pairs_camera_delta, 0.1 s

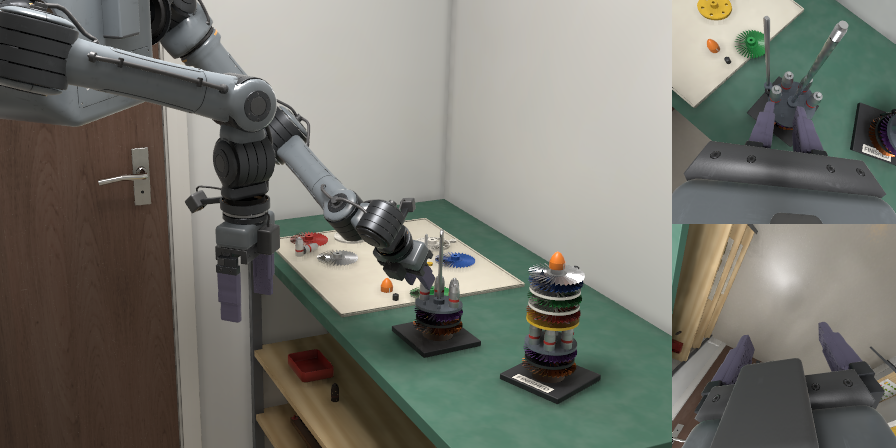R -127 107 1455, 0 94 33, -37 31 -88, 94. L 163 105 1960, 40 51 76, 80 20 -56, 28. Base. Camera 893, 0 -94 -33

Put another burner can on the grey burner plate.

R: position x=+0 y=+0 z=+0 rotation rx=-0.1 ry=+0.0 rz=+0.0 | L: position x=-32 y=-12 z=+41 rotation rx=-4.6 ry=-0.8 rz=+3.5 | base forward=+0 left=+0 turn_left=+0.0
